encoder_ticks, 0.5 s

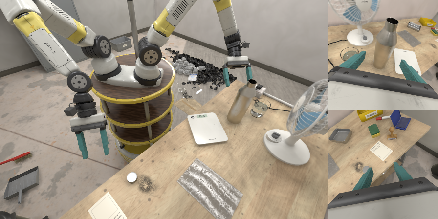R joints 7 36 38 123 -117 28 -76, 624 79 149, 59 26 -77, 37 -93 -3, 65. L joints 112 24 3 115 67 65 36, 138 647 186, 79 20 -57, 25 -97 0, 110. Camera 838 384 662, -68 -14 -72, -18 98 -1
2123,2463,2477,3442,719,2362,1189,65,3326,2319,2086,3356,2811,2787,2462,110

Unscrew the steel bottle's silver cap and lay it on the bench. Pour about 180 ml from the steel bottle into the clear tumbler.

done
